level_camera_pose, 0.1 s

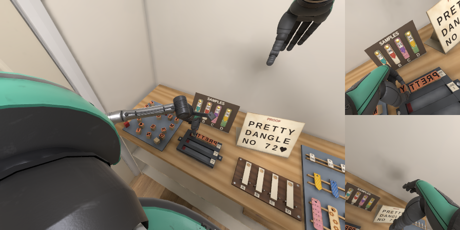R 281 166 376, 0 100 0, 60 0 80, 96, tips 15 -12 123, 21 106 124, 4 106 125, -13 107 122, -28 104 102. L 98 530 377, 7 98 -20, -48 -15 -87, 10, tips 17 -29 124, 15 -62 125, 7 -45 63, -10 -43 56, -22 -42 51. Base. Head 37 46. Camera 1390, -2 74 67, 100 3 0
R570541344500600500560500580096t500500500i500500500m500500500r500500500l500500500 L524633344507598480452485413010t500500500i500500500m500500500r500500500l500500500 B500500500 E500500

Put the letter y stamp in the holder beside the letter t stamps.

L524633344506598480450486415000t501485496i503514496l501500500
